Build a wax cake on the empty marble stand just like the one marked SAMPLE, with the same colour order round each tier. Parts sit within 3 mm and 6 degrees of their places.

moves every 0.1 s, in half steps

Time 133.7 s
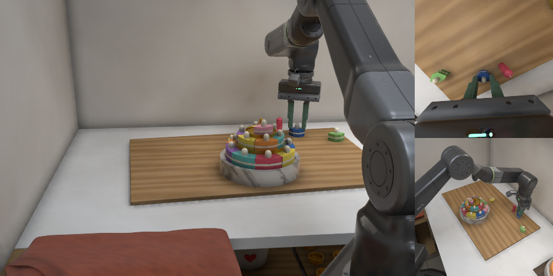C520 R562608565500600500404500528026e556511481

R499498496
hold
hold
R501496498
R498482492500504500500
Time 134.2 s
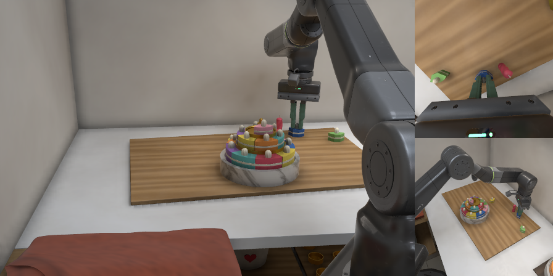C520 R562608565500600500404500528010e556511481

R494466485500508500500
R485452462500518500500
R478448441500530500500
R469442419500542500500
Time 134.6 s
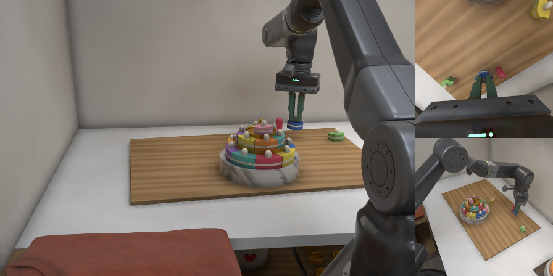C520 R559600558500600500409500540010e555500475

R462442406500550500500
R458440399500552500500
R458442399500554500500
R460442398498554500500
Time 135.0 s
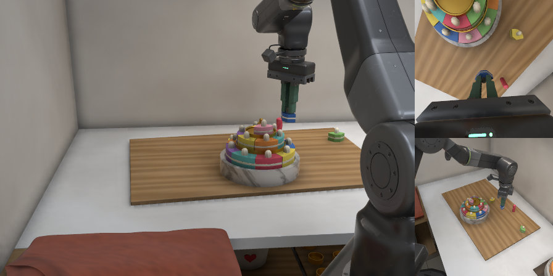C520 R550588538500600501430499572010e552481458

R460442396498554500500
R458442399498552500500
R459446403498550500500
R466456415498546500500
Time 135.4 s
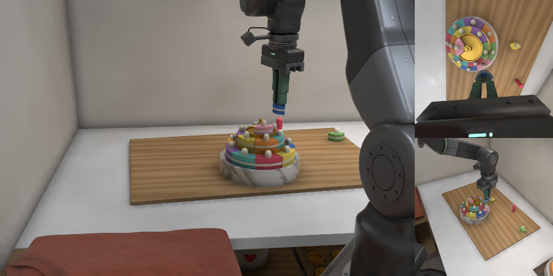C520 R541576517500600500462500593010e550468439

R474470430498538500500
R481488451498526500500
R487500468500516500500
R494504485
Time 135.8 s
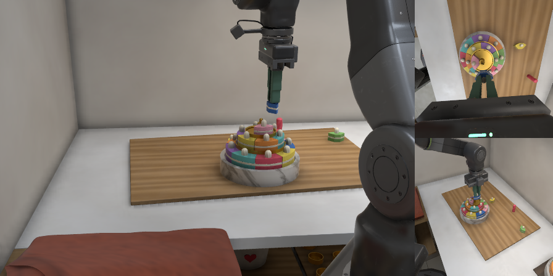C520 R537573506500600500483500599010e550463430

hold
hold
R500498498
hold
hold
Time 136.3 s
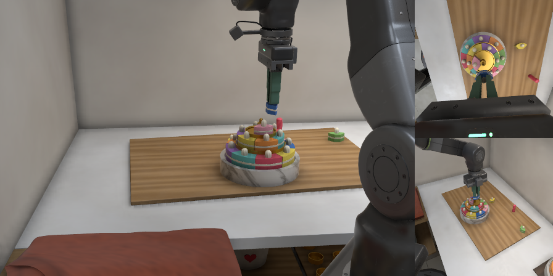C520 R536573506500600500483500599010e550463430

R500516498
R500532498
R499538496500498500500
R499534496
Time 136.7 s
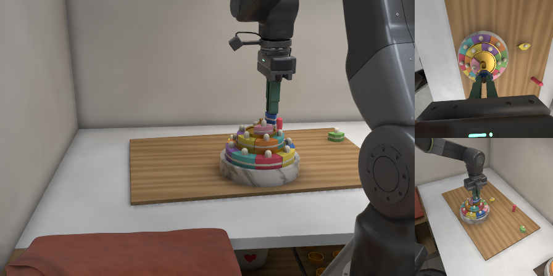C520 R536579506500600500483500599010e549465432

R497526497
R495520497
R497514497
R500510498
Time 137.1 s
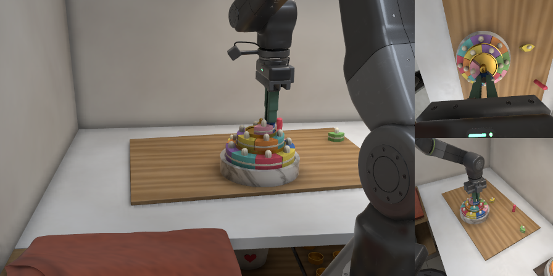C520 R536584506500600500482500598010e548466435

hold
hold
hold
R500500498500500500516
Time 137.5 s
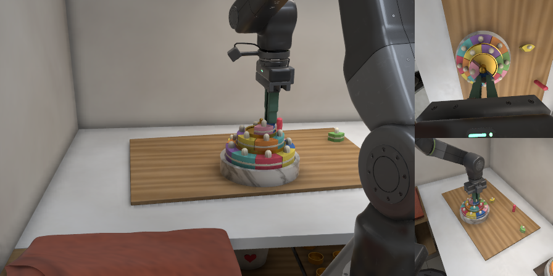C520 R536584506500600500482500598010e547467435

hold
hold
hold
hold
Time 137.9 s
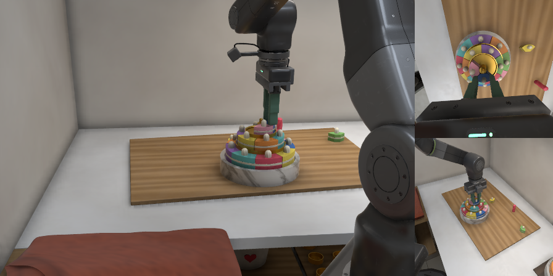C520 R536585506500600500482500598026e547467435

R501498496
R501488496
R500470498
R497456505
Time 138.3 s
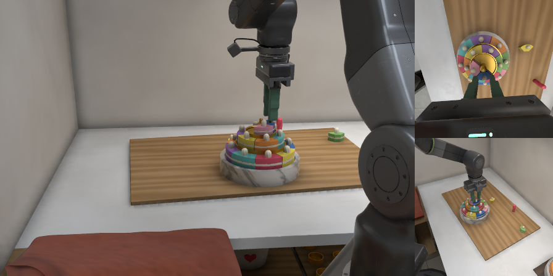C520 R535581506500600500483500598026e548466434

R491450514
R482466529
R472494546
R463526562
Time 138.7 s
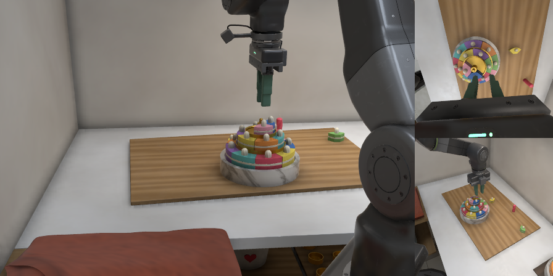C520 R531576514500600500483500598026e547467436

R456548576
R451562583
R449566584
R454564576502502500500
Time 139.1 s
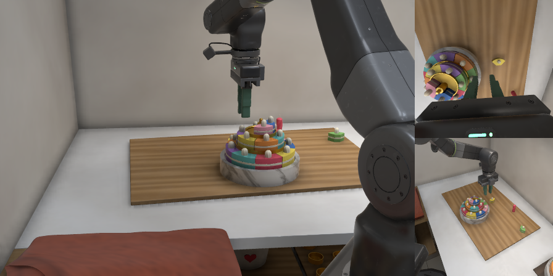C520 R521590532500600499482501598026e538481452

R461558564
R472548548
R482538529
R493524512
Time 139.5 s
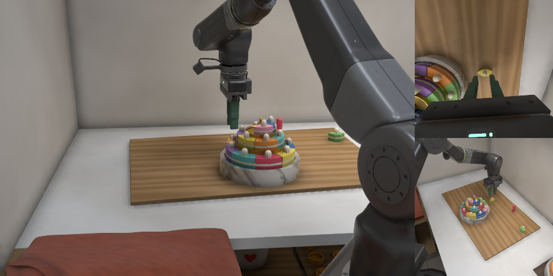C520 R516600541501600500483501599026e533493463

R499510502
hold
R500498498
hold
R500506498
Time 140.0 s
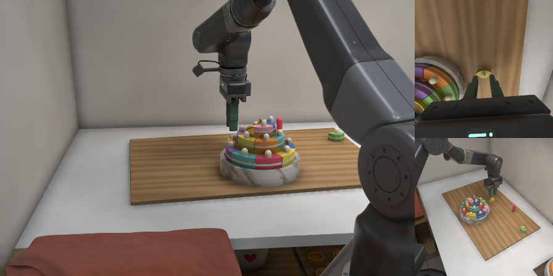C520 R515600541500600500483500599026e533494463

R501520498
R501532498
R501534498
R501524498500500502474
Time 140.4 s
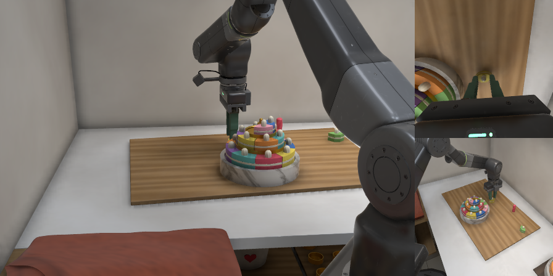C520 R516607541500600500483500599026e532497465

R500510498
R500500498
hold
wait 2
R501488496500504500500
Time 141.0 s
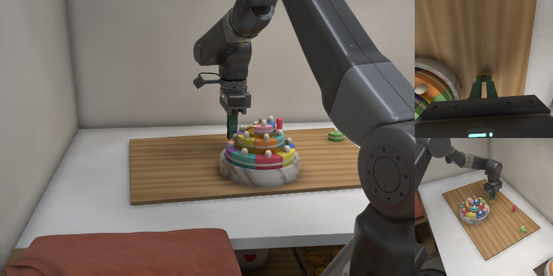C520 R516608541500600500483500599010e532498466

R504472493500510500500
R508454482500522500500
R514444470500540500500
R519438457500562498500
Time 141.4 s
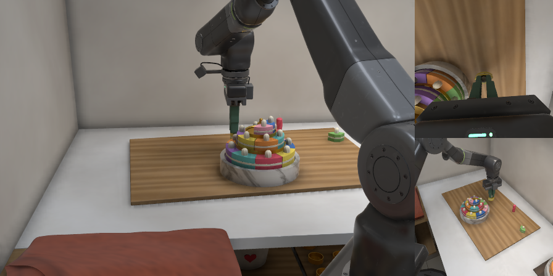C520 R517600538499600500500500600010e534491461

R524434445500578498500
R527430438500588500500
R528428436498592500500
R528430436498592500500
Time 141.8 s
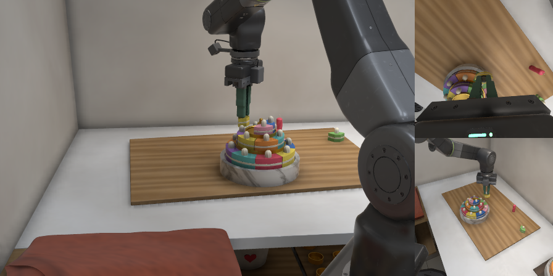C520 R522588528500600501552499586010e539478449

R529434438498590500500
R526442443500582500500
R522454452500570500500
R516472461498554499500
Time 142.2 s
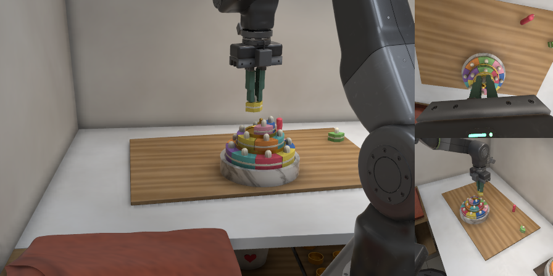C520 R528574515500600501594500534010e545468436

R513490475498536500500
R507500484500518500500
R503500493500508500500
hold
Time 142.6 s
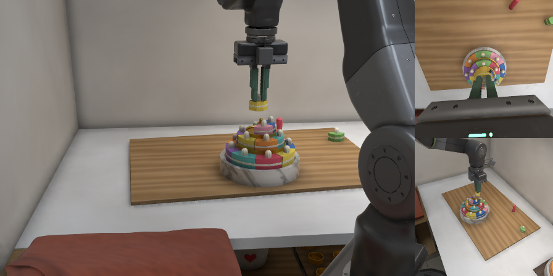C520 R529573511500600500599500516010e546466434

hold
hold
R501516498500498500500
R501532498
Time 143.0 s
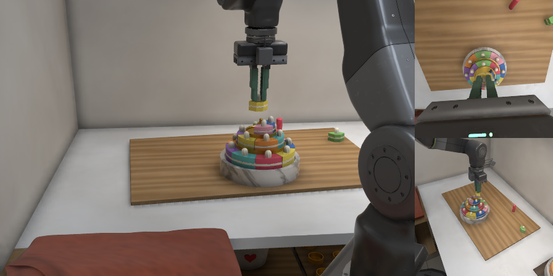C520 R529574511500600500599500517010e546466434

R501540496
R501536496
R501526494
R503518493
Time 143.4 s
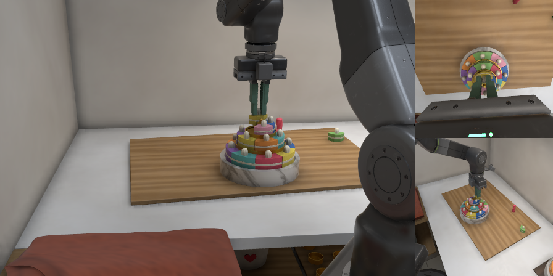C520 R529582511500600499599500517010e544469438

R501514494
R501510496
R500506498
hold
